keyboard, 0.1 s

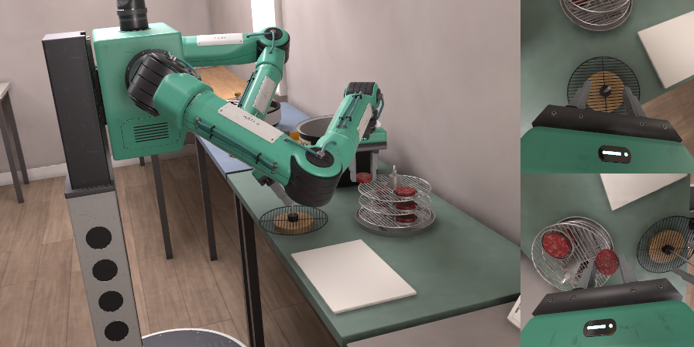R 226 531 1388, -1 100 -1, -100 -1 -7, 42. L 36 589 1428, 55 82 -16, -29 1 -96, 60. Base. Camera 677, -3 34 94, 100 8 0

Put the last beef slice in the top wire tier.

R> d14 w24 x2
